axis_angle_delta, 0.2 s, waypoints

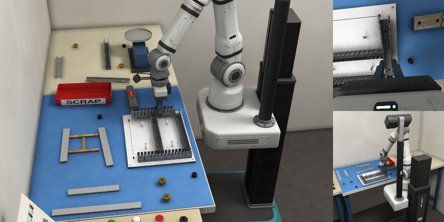R 348 120 897, 0 0 -100, 8 -100 0, 24. Base. Camera 422 1657 1959, -5 -82 -57, -100 6 0

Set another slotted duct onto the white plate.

position: 0.0 0.0 -0.4; rotation: 0.51 0.60 0.62 0.1; gripper: 0.0
base: 0.1 0.0 0.0
